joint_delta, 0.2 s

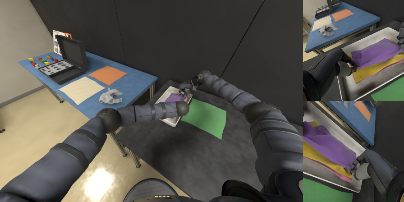R joints 66 46 -67 62 88 -56 -37, 667 -332 48, 1 -10 -99, 72 69 -6, 0, tips 16 39 123, 17 54 124, 7 45 63, -10 43 56, -22 41 51. L joints 69 -15 -93 69 32 -93 137, 533 -186 44, 22 -31 -93, -73 -68 6, 0, tips 11 -42 125, 17 -55 127, 6 -45 63, -10 -43 56, -22 -42 51. Torso joints 688. Base. Head -8 46. Camera 130 -12 581, 69 -10 -72, -14 -99 0

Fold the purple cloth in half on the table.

R492511498513494506508500t502515494i502485493m500500500r500500500l500500500 L495497499499500505496500t506474489i504527487m500500501r500500500l501500500 B500500500
